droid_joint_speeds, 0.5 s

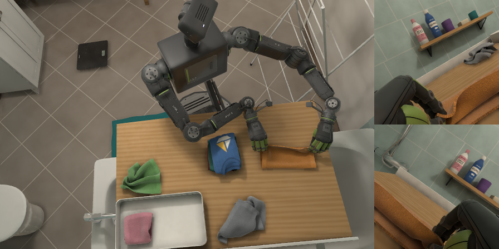R joints 67 -6 -94 90 -4 -104 100, 511 121 884, 58 -4 -81, 80 -16 58, 0, tips 16 40 124, 20 56 127, 4 54 126, -13 56 123, -30 57 111. L joints 47 52 -42 64 131 -48 -65, 614 312 882, 31 -52 -80, -65 49 -58, 0, tips 15 -43 124, 22 -53 125, 6 -57 127, -13 -52 122, -29 -55 110. Torso joints 360. Base. Camera 805 -252 2248, -38 6 -92, 41 90 -11

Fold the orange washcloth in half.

[0.00, 0.00, 0.00, 0.00, 0.00, 0.00, 0.00, 0.41, -0.001, -0.048, 0.004, 0.001, 0.037, -0.002, 0.001, 0.035, -0.003, 0.002, 0.027, -0.004, 0.006, 0.033, -0.005, 0.00, 0.00, 0.00, 0.00, 0.00, 0.00, 0.00, 0.57, -0.002, 0.048, 0.006, 0.000, -0.035, 0.000, 0.001, -0.024, -0.002, 0.003, -0.024, -0.002, 0.005, -0.023, -0.003, 0.000, 0.000, 0.000, 0.000]
